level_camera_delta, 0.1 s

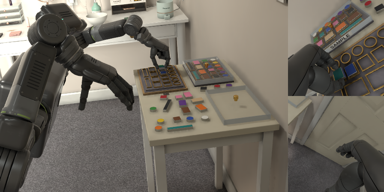R -130 421 837, 0 100 0, 100 0 2, 96, tips 15 -12 123, 21 106 124, 4 106 125, -13 107 122, -28 104 102. L 27 632 1597, 2 100 0, -99 2 -12, 11, tips 15 -28 124, 15 -65 125, 7 -45 63, -10 -42 56, -22 -41 51. Base. Camera 684, -4 44 90, 100 8 0

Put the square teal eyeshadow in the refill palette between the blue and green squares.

R500500500 L502508513500500500489t500491498i501508498m500500500r500500500l500500500 B500500500
